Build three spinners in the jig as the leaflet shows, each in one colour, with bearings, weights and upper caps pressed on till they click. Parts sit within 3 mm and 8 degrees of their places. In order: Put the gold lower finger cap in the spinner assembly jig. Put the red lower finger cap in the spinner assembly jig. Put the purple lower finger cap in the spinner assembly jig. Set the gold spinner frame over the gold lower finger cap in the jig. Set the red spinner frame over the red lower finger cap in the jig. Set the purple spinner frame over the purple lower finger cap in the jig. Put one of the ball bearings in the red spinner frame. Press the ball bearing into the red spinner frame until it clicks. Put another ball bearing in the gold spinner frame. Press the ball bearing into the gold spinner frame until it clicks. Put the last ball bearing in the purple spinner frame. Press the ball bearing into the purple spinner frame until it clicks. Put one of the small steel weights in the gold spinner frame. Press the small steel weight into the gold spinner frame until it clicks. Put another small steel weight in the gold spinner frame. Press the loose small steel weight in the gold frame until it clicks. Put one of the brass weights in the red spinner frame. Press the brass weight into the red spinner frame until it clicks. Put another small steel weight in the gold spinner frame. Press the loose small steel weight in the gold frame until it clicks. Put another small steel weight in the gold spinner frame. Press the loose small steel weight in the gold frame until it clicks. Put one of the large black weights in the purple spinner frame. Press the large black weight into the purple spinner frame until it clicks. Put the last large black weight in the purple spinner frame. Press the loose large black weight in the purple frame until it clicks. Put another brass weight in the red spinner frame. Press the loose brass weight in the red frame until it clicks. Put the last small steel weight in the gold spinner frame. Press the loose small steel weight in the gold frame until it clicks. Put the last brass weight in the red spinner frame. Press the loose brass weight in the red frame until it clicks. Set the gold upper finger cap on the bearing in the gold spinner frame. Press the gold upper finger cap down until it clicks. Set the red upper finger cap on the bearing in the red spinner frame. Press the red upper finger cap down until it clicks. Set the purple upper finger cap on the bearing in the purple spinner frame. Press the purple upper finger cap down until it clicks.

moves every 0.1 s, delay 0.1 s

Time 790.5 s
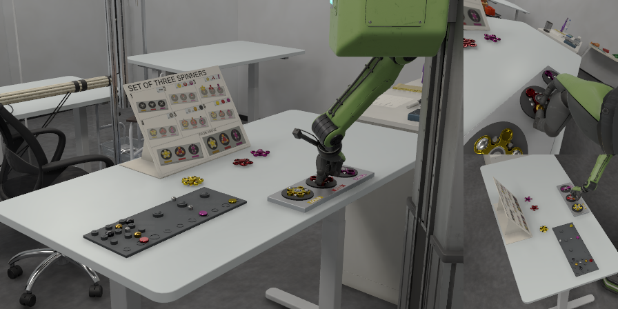C518 R565659666485599509548500587004t518532607i519559609m507545563r490543556e601553623

Rt500497500i500502500
Rt500496500i500504500
hold
hold
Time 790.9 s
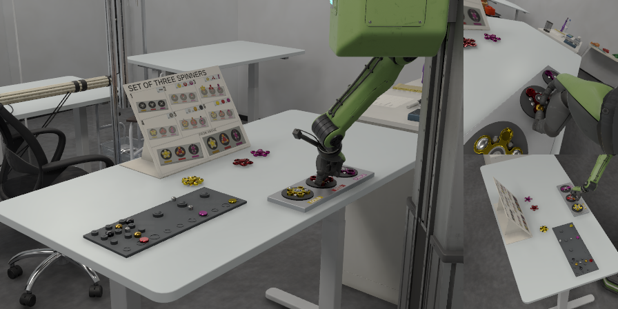C518 R565659666485599508548500587009t517529607i519561609m507545563r490543556e601553623

Rt500501500i500502500
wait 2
R500496500
R500493500t500505499i499495499m500498511r500497510
R500494500500498500500
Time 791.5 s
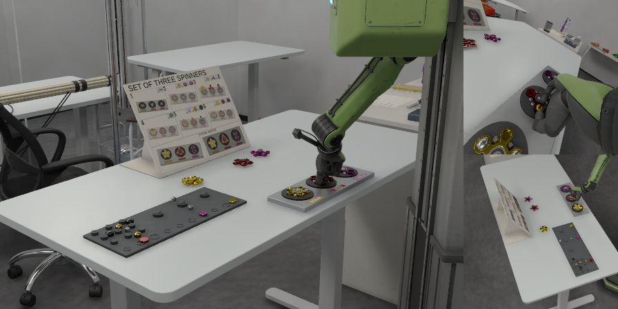C518 R565659666485598509548500587010t518530607i519564608m507545563r490543556e601553623

R499496500499496499500t500505500i500494500r500498508
R499499500499495498500i501495500
R500501500499496498500i501495500
R500501500499497499500t500501500i501495500
